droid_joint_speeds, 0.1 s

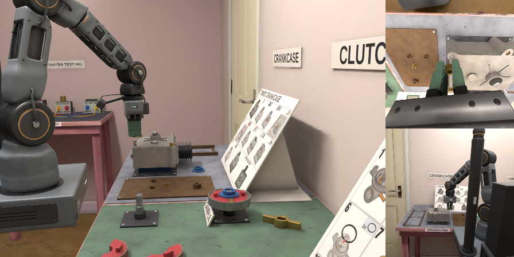R joints -36 5 127 0 48 -148, 334 197 141, 0 0 -100, -7 100 0, 12. Torso joints 507. Base. Camera 315 -974 354, 17 97 -17, 98 -18 -2

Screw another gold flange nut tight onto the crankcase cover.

[-0.03, 0.08, 0.04, -0.05, -0.16, -0.23, 0.93, 0.000, 0.000, 0.000, 0.00]
